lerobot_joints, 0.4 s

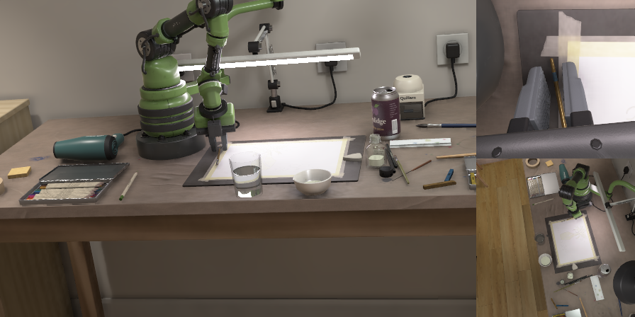R joints -11 60 143 115 19 -81, 125 70 22, -28 19 -94, 58 82 -1, 16. Camera 1765 -856 648, -81 48 -34, 54 83 -12
{"j1.pos": -11.3, "j2.pos": 59.8, "j3.pos": 142.9, "j4.pos": 114.8, "j5.pos": 19.0, "j6.pos": -80.6, "grip.pos": 17}

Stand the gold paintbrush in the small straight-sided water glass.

{"j1.pos": -11.3, "j2.pos": 59.8, "j3.pos": 142.8, "j4.pos": 114.8, "j5.pos": 19.0, "j6.pos": -80.6, "grip.pos": 11}
